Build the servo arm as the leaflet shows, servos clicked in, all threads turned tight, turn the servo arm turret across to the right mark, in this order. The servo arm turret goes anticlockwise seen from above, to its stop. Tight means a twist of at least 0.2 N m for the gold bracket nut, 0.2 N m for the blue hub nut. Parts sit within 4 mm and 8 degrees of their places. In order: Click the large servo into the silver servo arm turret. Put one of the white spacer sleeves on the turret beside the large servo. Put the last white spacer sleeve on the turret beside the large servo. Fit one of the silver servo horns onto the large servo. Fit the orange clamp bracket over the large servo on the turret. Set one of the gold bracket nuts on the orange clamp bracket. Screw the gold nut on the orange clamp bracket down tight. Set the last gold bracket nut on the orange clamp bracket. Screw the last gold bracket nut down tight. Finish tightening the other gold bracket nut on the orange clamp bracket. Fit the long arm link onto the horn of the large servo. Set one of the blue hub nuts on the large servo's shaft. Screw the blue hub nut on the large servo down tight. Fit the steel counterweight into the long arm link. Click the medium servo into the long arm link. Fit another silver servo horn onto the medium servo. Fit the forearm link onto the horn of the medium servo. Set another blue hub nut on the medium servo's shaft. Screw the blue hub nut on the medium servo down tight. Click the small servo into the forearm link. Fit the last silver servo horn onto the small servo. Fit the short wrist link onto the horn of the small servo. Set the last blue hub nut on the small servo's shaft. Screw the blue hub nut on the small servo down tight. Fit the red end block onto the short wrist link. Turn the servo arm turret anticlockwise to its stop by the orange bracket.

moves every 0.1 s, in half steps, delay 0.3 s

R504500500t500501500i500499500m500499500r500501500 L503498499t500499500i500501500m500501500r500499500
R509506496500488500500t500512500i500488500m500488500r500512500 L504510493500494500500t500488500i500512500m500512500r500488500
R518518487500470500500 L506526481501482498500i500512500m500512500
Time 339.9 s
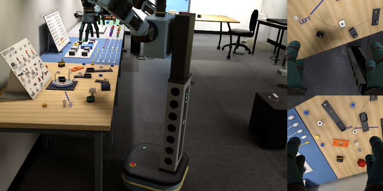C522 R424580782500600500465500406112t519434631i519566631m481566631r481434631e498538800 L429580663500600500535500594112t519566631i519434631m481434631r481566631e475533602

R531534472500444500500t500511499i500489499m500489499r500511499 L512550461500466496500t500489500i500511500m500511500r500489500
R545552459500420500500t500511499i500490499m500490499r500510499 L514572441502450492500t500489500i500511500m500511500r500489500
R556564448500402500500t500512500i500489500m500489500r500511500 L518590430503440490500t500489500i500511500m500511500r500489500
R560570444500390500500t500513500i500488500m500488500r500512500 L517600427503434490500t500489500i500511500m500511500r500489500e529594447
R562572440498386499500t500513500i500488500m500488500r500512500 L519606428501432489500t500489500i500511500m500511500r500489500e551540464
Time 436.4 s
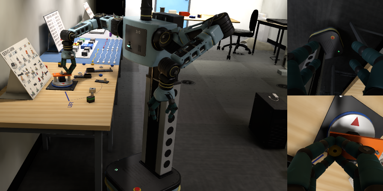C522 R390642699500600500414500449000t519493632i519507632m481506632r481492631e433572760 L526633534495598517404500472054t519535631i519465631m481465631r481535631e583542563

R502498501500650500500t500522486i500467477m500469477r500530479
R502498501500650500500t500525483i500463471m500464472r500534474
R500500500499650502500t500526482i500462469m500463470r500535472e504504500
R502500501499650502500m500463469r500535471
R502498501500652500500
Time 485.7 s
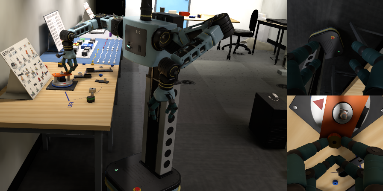C522 R392643704505600506425500566018t517482629i519516630m481506628r481496628e434572761 L526633534495598517404500472054t519535631i519465631m481465631r481535631e584542563

R503498495499556502500i499463476
R499500493499556502500
R499500493499552502500t502524489i499464476
R497500494500542500500i499464476
R494498494499530502500i498465477
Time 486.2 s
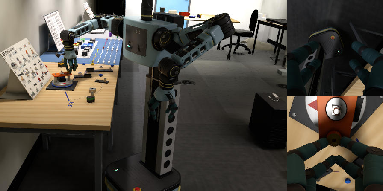C522 R393643704507600505444500583017t517482629i519515630m481506628r481496628e435572761 L526633534495598517404500472054t519535631i519465631m481465631r481535631e584542563

Ri498466478
Ri498467478
Ri498467478
Ri498467478
Ri498467478
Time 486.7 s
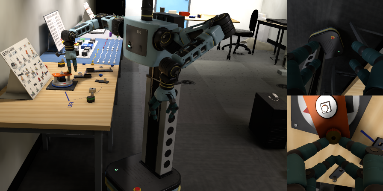C522 R395643704508600503467500594014t518483629i519513629m481506628r481496628e435572761 L526633534495598517404500472054t519535631i519465631m481465631r481535631e584542563

R490500497t501513495i499481491m500483490r500517490
R497500501500500500500t500499500i500500501m500499500r500499500
R502500501t500498500i500502500m500502500r500498500
R504500502500500500500t500497500i500503500m500504500r500496500
Rt500492501i500508500m500514501r500486501
Rt501490501i500510500m500515501r500484501
Rt501494501i500508501m500513502r500486502
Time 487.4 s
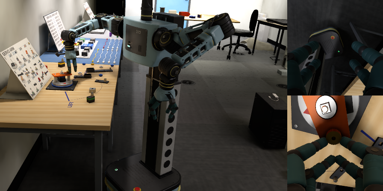C522 R395643703508600503468500595018t518481630i519515630m481507629r481494629e435572761 L526633534495598517404500472054t519535631i519465631m481465631r481535631e584542563

Rt501501500i500504500r500492501
Rm500504501r500495501
Rt500502500
Rm500502500
hold
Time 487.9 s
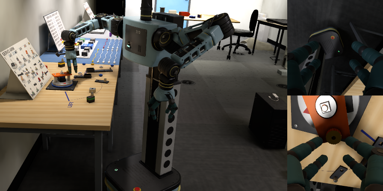C522 R395643703508600503468500595037t518472631i519525631m481522630r481478631e436572762 L526633534495598517404500472054t519535631i519465631m481465631r481535631e584542563

Ri500500501
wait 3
R500500500500498500500
R494500499500488500500
R488498498500474500500
R487498500500456500500e493504496
R489498503500444500500e495506497
R493498508500436500500
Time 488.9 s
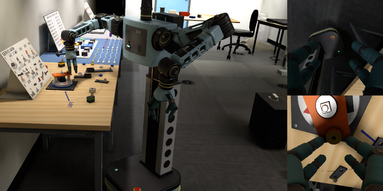C522 R395643703508600503467500594035t519474631i519526631m481526631r481475631e435572761 L526633534495598517404500472054t519535631i519465631m481465631r481535631e584542563

R495500509500436500500
R496500507500442500500
R497500505500452500500
R498498504500468500500
hold
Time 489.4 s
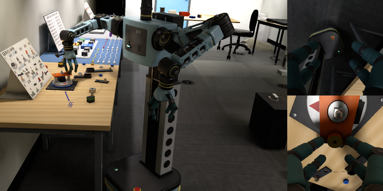C522 R393643704507600506438500579035t519474631i519526631m481526631r481475631e434572761 L526633534495598517404500472054t519535631i519465631m481465631r481535631e584542563

hold
hold
hold
Rt500504500i500494500m500495500r500505500
hold
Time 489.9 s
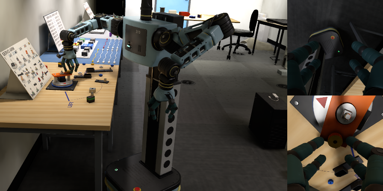C522 R392643705505600507419500559035t519474631i519526631m481526631r481475631e434572761 L526633534495598517404500472054t519535631i519465631m481465631r481535631e584542563

R499500502t500504500i500494500m500495500r500505500
Rt500504500i500494500m500495500r500505500
Rt500504500i500494500m500495500r500505500
R502500501t500504500i500494500m500495500r500505500
Rt500499500i500499499m500495500r500505500
Rm500495500r500505500
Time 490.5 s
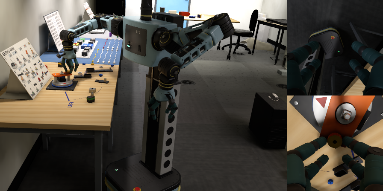C522 R392643705505600507419500559025t519479631i519520631m481521631r481480631e434572761 L526633534495598517404500472054t519535631i519465631m481465631r481535631e584542563

Rm500495500r500505500
Rm500495500r500505500
Rm500495500r500505500
Ri500499500m500495500r500505500
Rm500495500r500505500
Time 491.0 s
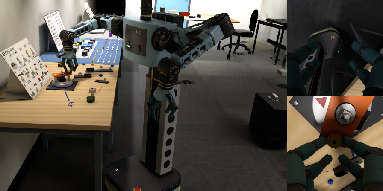C522 R392643705505600507420500559023t519479631i519518631m481513631r481488631e434572761 L526633534495598517404500472054t519535631i519465631m481465631r481535631e584542563

Rt500501500i500498499m500499499r500502499
Rt500511496i500482493m500485492r500515491
Rt500521491i500468483m500472481r500529480
R502498501499502502500t500526487i500461475m500465472r500535472
R503498499499510502500
R504498500497520501500i500462475
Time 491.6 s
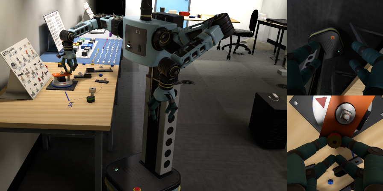C522 R392643705505600507420500559019t519481630i519517631m481506630r481495630e434572761 L525633534495598517404500472054t519535631i519465631m481465631r481535631e584542563

R505498498497526501500
R505498498498528499500
R504498497500522500500
R502498501
hold
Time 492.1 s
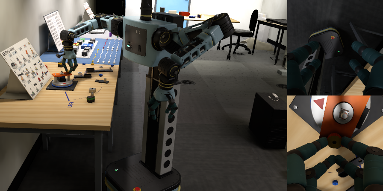C522 R392643704505600506426500567018t518482630i519516630m481505629r481496630e434572761 L525633534495598517404500472054t519535631i519465631m481465631r481535631e584542563

hold
R501498503
hold
R501498503500504500500
R501498503500508500500
R502498501500512500500
R502498501500516500500
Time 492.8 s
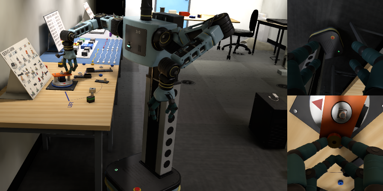C522 R392643704506600506431500572018t518482630i519516630m481505629r481496630e434572761 L526633534495598517404500472054t519535631i519465631m481465631r481535631e584542563

R502498501499514502500
hold
hold
hold
R497498501498502499500
